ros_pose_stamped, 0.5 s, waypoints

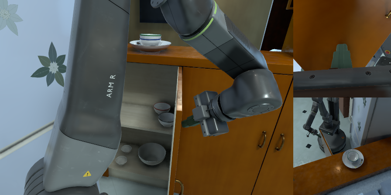R 420 87 332, -13 72 -68, -23 -69 -68, 0. Camera 72 -262 634, 46 78 -41, 86 -50 1
pose: {position: {x: 0.4199, y: 0.0870, z: 0.3320}, orientation: {x: -0.914, y: 0.083, z: 0.104, w: 0.383}}
gripper: {position: 0.0000}

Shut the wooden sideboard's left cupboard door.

pose: {position: {x: 0.3465, y: 0.1667, z: 0.3329}, orientation: {x: -0.916, y: 0.014, z: 0.087, w: 0.391}}
gripper: {position: 0.0002}
